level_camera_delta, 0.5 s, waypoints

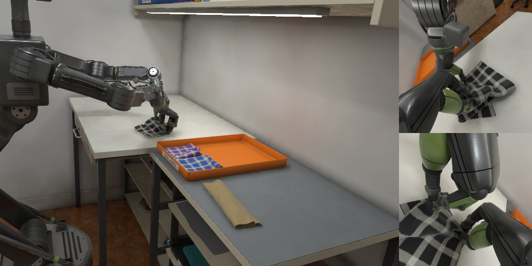R -118 502 1566, 1 100 -2, 78 1 63, 0, tips 15 34 125, 23 50 125, 8 49 126, -10 40 63, -21 39 57. L -178 455 1632, 0 100 -1, -42 1 91, 0, tips 15 -37 125, 22 -50 125, 4 -48 126, -10 -43 56, -22 -42 51. Base. Camera 1318, 2 30 95, 100 -7 0

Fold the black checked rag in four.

R501497496500500500500t503523491i497489495m497490494r500500495l500501496 L501499500500500500501t503475490i498512495m500511493r500500500l501501501 B500500500
